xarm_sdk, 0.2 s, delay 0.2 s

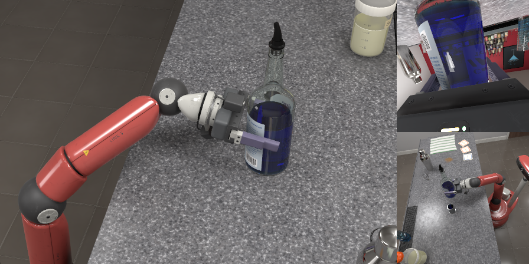R 484 -263 1155, 65 -74 -17, 75 66 -1, 91. Camera -195 -970 2028, 42 61 -67, 82 -57 0
arm.set_servo_cartesian([483.7, -263.4, 1154.8, -177.2, 80.1, 133.8])
arm.set_gripper_position(705)

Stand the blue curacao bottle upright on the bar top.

arm.set_servo_cartesian([483.0, -262.2, 1147.9, -176.5, 80.0, 134.6])
arm.set_gripper_position(627)
